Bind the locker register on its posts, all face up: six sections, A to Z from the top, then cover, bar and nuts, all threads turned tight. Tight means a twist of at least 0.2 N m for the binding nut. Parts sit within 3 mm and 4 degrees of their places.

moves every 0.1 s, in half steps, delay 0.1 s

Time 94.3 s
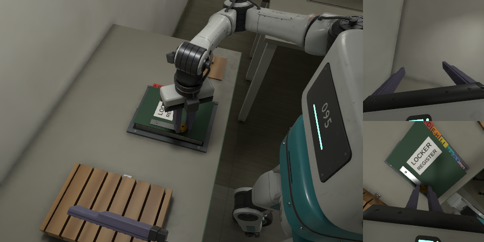C554 R516671366500600500598500522025e553617430 L465609268405504531526456586128e570666228

R500502500500564500500
R500502500500522500500
hold
hold
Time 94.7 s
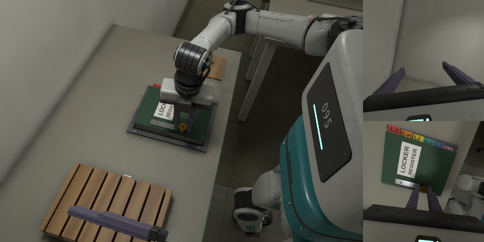C554 R516671366500600500598500482025e553619430 L465609268405504531526456586128e570666228

R500502500500498500510
R500502500500498500507
hold
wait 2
R500500500500500500500
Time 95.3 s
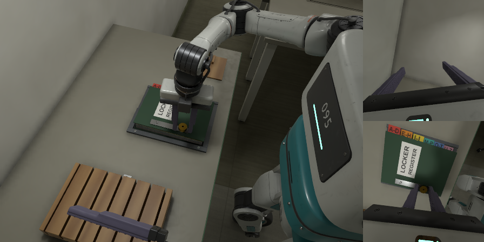C554 R515671366500600500599500483031e553619429 L465609268405504531526456586128e570666228

R500500500500492500500
R500500500500452500500
R500500500500412500500
R500500500500394500500
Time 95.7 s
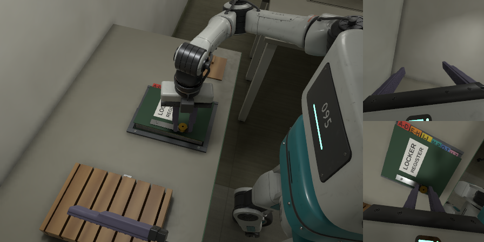C554 R516671366500600500600500508032e553619430 L465609268405504531526456586128e570666228

R500500500500390500500
R500500500500390500500
R500500500500390500500e499482505
R500500500500390500500
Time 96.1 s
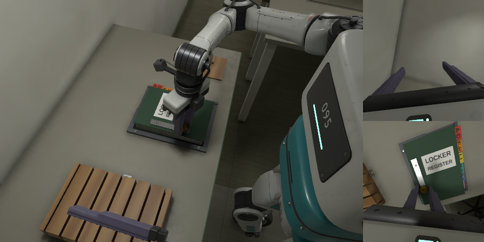C554 R516671366500600500560500580032e553616430 L465609268405504531526456586128e570666228

R500500500500392500500
R500498500500392500500
R500500500500390500500
R500500500500390500500
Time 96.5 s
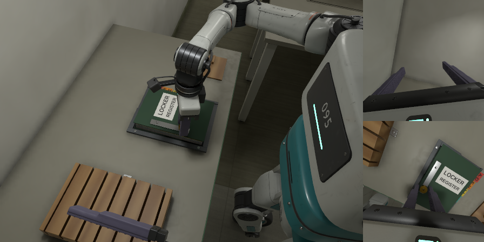C554 R516671366500600500481500598032e552613431 L465609268405504531526456586128e570666228

R500500500500390500500
R500500500499390498500
R500500500499390498500
R500500500500390500500
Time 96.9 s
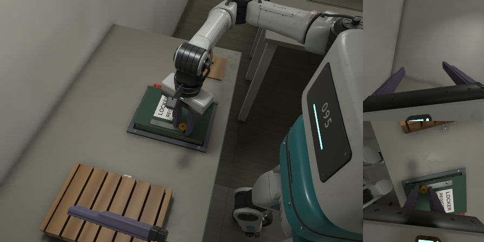C554 R516671366500600500414500551032e552611431 L465609268405504531526456586128e571666228

R500500500500390500500
R500500500500390500500
R500500500500390500500
R500500500500390500500
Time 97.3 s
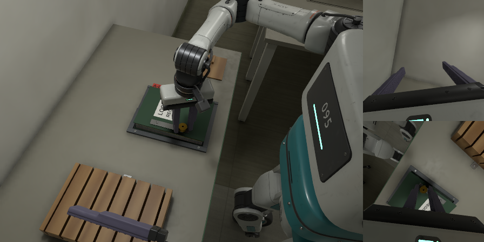C554 R516671366500600500405500469032e552610432 L465609268405504531526456586128e571666228

R500500500500392500500
R500500500500392500500e499486503
R500500500500390500500
R500500500500390500500
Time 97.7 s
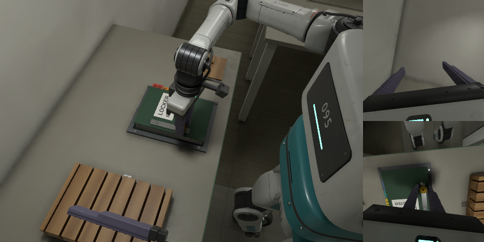C554 R516671366500600500460500408032e552607432 L465609268405504531526456586128e570666228

R500500500500390500500
R500500500500390500500
R500500500500398500500
R500500500500438500500
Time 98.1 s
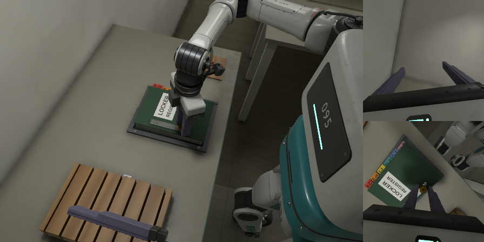C554 R516671366500600500542500409032e552606432 L465609268405504531526456586128e570666228

R500500500500480500500
hold
hold
R500500500500500500468
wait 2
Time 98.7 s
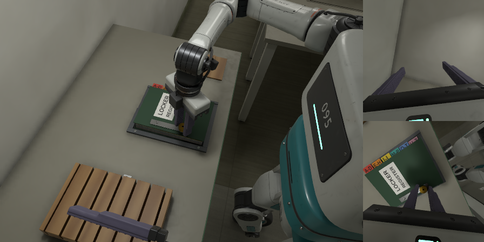C554 R516671366500600500557500418032e552606432 L465609268405504531526456586128e570666228

hold
hold
hold
R500500500500526500500
R500500500500570500500
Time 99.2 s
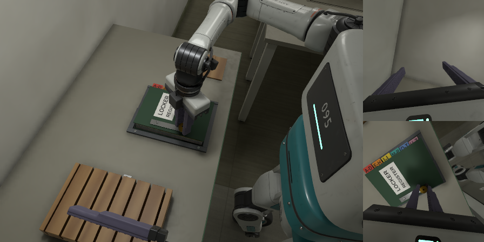C554 R515671366500600500557500418025e552606432 L465609268405504531526456586128e570666228

R500500500500600500500
R500500500500608500500
R500500500500610500500e499502498
R500500500500610500500
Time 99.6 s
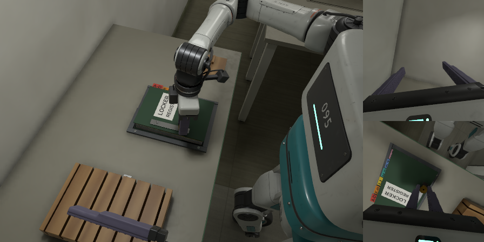C554 R515671366500600500494500400025e552607432 L465609268405504531526456586128e570666228

R500500500500610500500
R500500500499610498500
R500500500499610498500
R500500500500610500500
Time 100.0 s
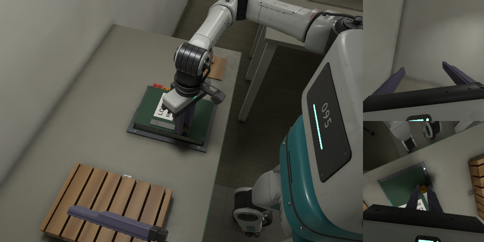C554 R515671366500600500421500438025e552608432 L465609268405504531526456586128e570666228

R500500500500610500500
R500500500500610500500
R500500500500608500500
R500500500500608500500e500500500
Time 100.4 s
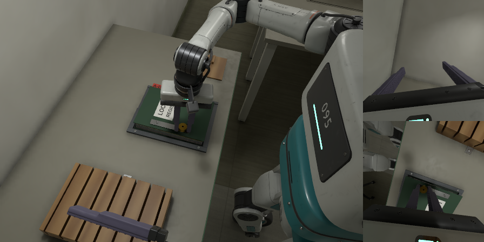C554 R516671366500600500402500518024e552610432 L465609268405504531526456586128e570666228

R500500500500610500500
R500500500500610500500
R500500500500610500500
R500500500500610500500
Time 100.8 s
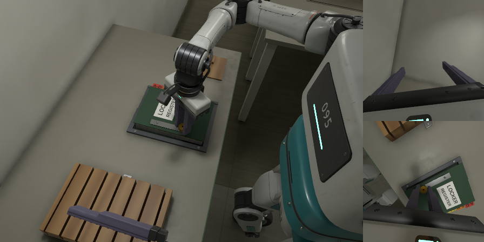C554 R516671366500600500448500585024e552612431 L465609268405504531526456586128e571666228

R500500500500610500500
R500500500500610500500
R500500500500610500500
R500500500500610500500
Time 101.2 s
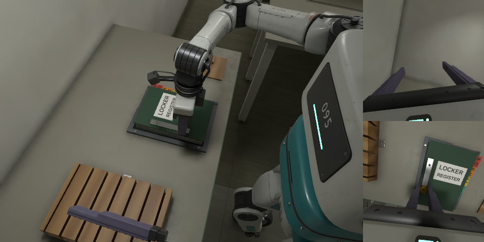C554 R516671366500600500529500596024e553614431 L465609268405504531526456586128e571666228

R500500500500610500500
R500500500500610500500
R500500500500610500500
R500500500500610500500
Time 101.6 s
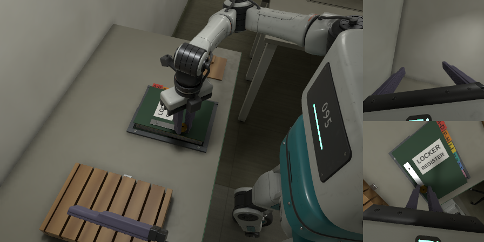C554 R516671366500600500591500541024e553617430 L465609268405504531526456586128e571666228

R500500500500584500500e502506499
R500500500500540500500
hold
hold
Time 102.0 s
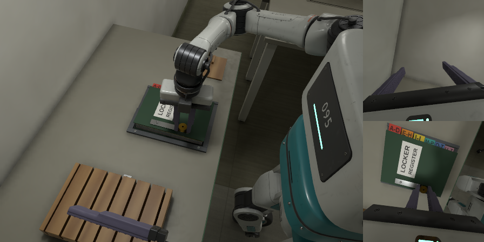C554 R516671366500600500599500483024e553619430 L465609268405504531526456586128e571666228

R500500500500500500510
R500500500500500500507
hold
hold
R500500500500492500500
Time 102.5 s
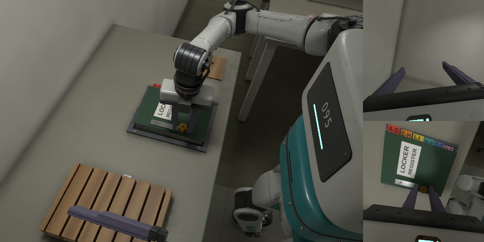C554 R515671366500600500598500482033e553619430 L465609268405504531526456586128e571666228

R500498500500452500500
R500498500500408500500
R500500500500390500500
R500500500500388500500
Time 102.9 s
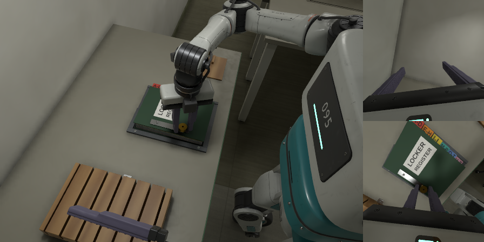C554 R516671366500600500596500530031e553618430 L465609268405504531526456586128e571666228

R500500500500386500500
R500500500500386500500
R500500500500386500500
R500500500500386500500
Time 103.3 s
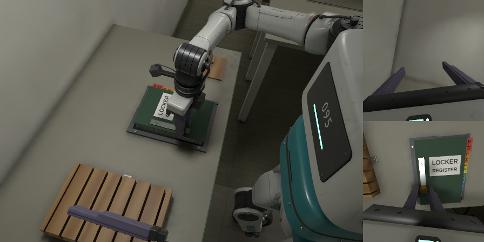C554 R515671366500600500539500592031e553615430 L465609268405504531526456586128e571666228

R500500500500388500500
R500500500500388500500
R500500500499386498500
R500500500499386498500
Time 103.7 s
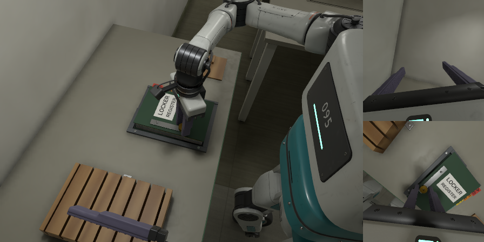C554 R516671366500600500454500589031e552613431 L465609268405504531526456586128e571666228

R500500500498388501500e500484504
R500500500498388501500
R500500500500386500500
R500500500500386500500
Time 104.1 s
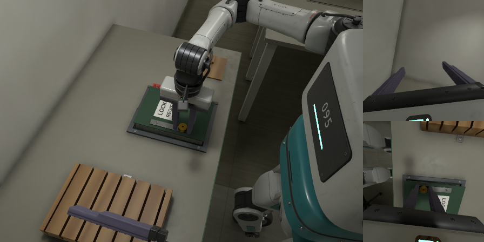C554 R515671366500600500403500522031e552610432 L465609268405504531526456586128e571666228

R500500500500386500500
R500500500500388500500
R500500500500388500500
R500500500500386500500
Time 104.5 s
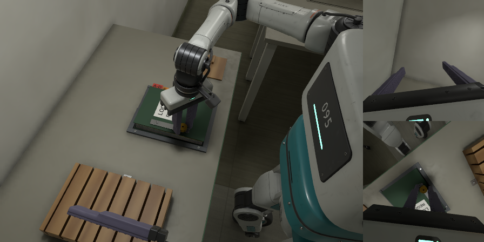C554 R516671366500600500420500440031e552608432 L465609268405504531526456586128e571666228

R500500500500386500500
R500500500500388500500
R500500500500388500500
R500500500500394500500
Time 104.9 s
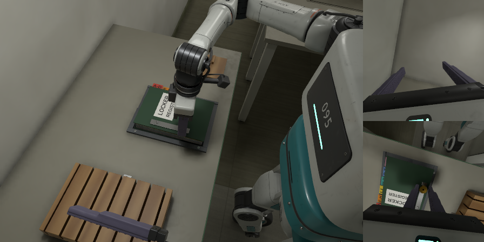C554 R516671366500600500495500400031e552607432 L465609268405504531526456586128e571666228

R500500500500434500500
hold
hold
hold
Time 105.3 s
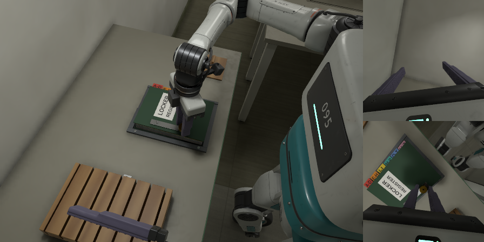C554 R516671366500600500534500406031e552606432 L465609268405504531526456586128e571666228

R500500500500500500468
hold
hold
hold
hold
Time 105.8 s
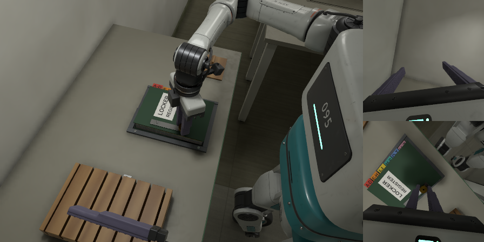C554 R516671366500600500534500406025e552606432 L465609268405504531526456586128e571666228

hold
R500500500500526500500
R500500500500572500500e500498500
R500500500500604500500
R500500500500614500500
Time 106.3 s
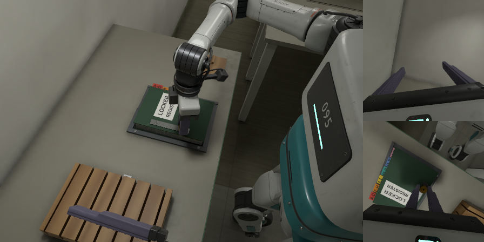C554 R516671366500600500498500400025e552606432 L465609268405504531526456586128e571666228

R500500500500614500500
R500500500500614500500
R500500500500614500500
R500500500500614500500
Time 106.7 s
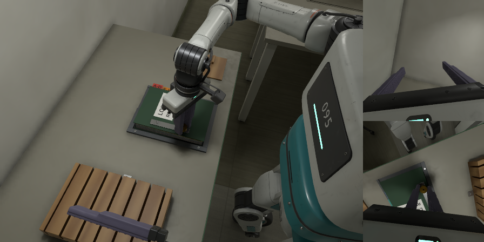C554 R516671366500600500422500438025e552608432 L465609268405504531526456586128e571666228

R500500500500614500500
R500500500500614500500e499502498
R500500500500614500500
R500500500500614500500
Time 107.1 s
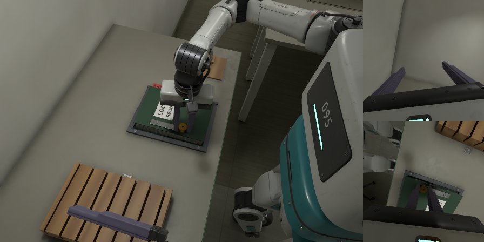C554 R515671366500600500402500520025e552610432 L465609268405504531526456586128e571666228

R500500500500614500500
R500500500500614500500
R500500500500616500500
R500500500500616500500
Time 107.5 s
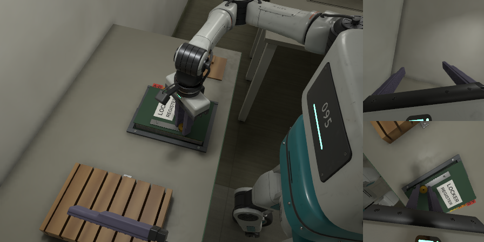C554 R515671366500600500453500588025e552612431 L465609268405504531526456586128e571666228

R500500500500614500500
R500500500500614500500
R500500500500614500500
R500500500500614500500e502508499
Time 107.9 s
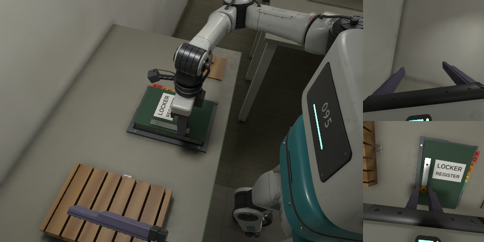C554 R515671366500600500539500592025e553615431 L465609268405504531526456586128e571666228

R500500500500614500500
R500500500500614500500
R500500500500614500500
R500500500500614500500
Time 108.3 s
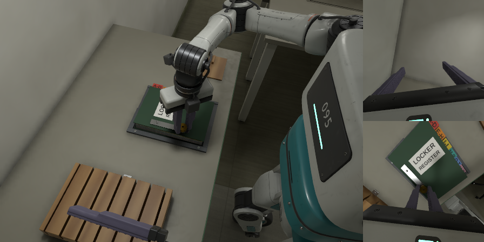C554 R516671366500600500596500529025e553617430 L465609268405504531526456586128e571666228

R500500500500588500500
R500500500500542500500
hold
hold
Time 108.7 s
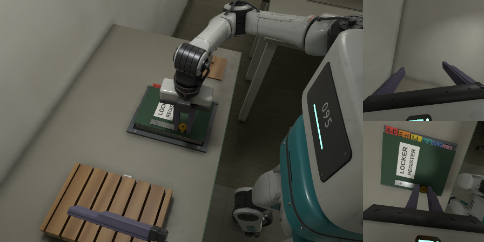C554 R516671366500600500598500479025e553619429 L465609268405504531526456586128e571666228

R500500500500500500510
R500500500500500500507
hold
hold
R500500500500492500500
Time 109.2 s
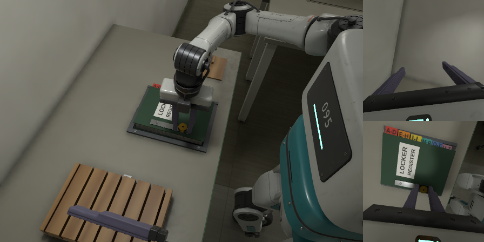C554 R515671366500600500598500478032e553619429 L465609268405504531526456586128e571666228

R500500500500452500500
R500500500500408500500
R500498500500390500500e498480508
R500500500500388500500
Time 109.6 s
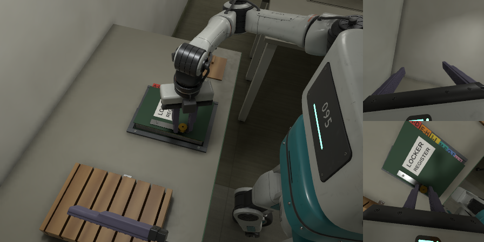C554 R516671366500600500597500526032e553618430 L465609268405504531526456586128e571666228

R500500500500386500500
R500500500500386500500
R500500500498388501500
R500500500498388501500
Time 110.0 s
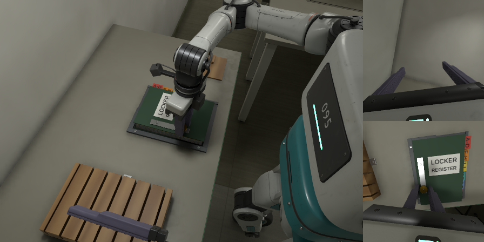C554 R516671366500600500543500590032e553615431 L465609268405504531526456586128e570666228

R500498500500386500500
R500500500500386500500
R500500500500386500500
R500500500500386500500
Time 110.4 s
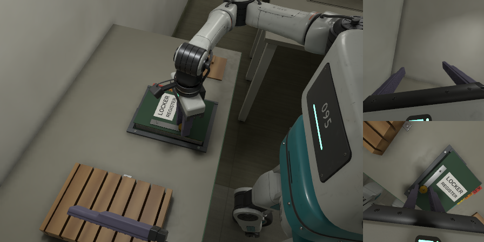C554 R516671366500600500458500591032e553613431 L465609268405504531526456586128e570666228

R500500500500388500500
R500500500500388500500
R500500500500386500500
R500500500500386500500e499486503
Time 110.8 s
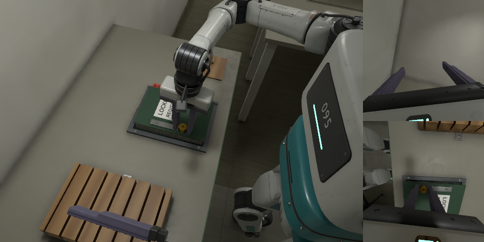C554 R516671366500600500404500526032e552611432 L465609268405504531526456586128e570666228

R500500500500388500500
R500500500500388500500
R500500500500386500500
R500500500500386500500
